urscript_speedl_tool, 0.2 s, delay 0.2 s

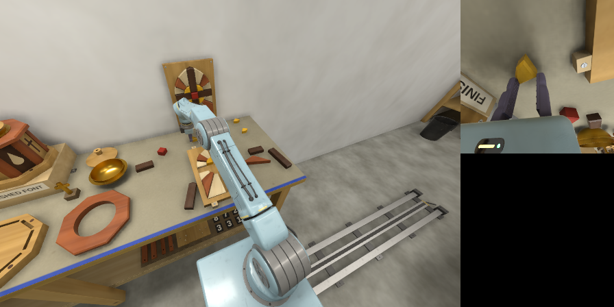R -225 589 709, 0 100 0, 23 0 -97, 31. Base. Head -22 45. Camera 1456, 0 71 71, 100 0 0

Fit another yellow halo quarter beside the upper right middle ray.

speedl(in_tool([0.038, 0.060, -0.097, 0.00, 0.00, 0.02]), a=5)
rq_move(160)
set_base([0.000, 0.000, 0.00])
set_head([0.00, 0.00])
